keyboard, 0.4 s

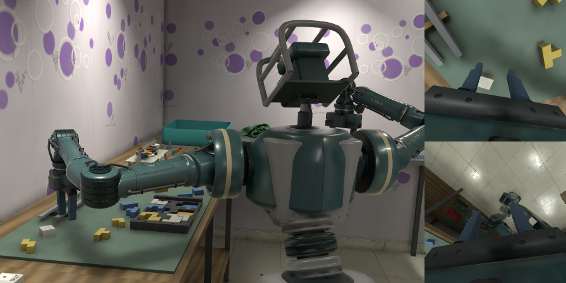R 450 278 1581, 0 100 -1, 77 0 -64, 57. L -396 435 1279, 1 100 1, 70 0 -71, 49. Base. Camera 499, 1 17 99, 100 -3 0

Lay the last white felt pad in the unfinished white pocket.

L> a32 f6 s16 e7
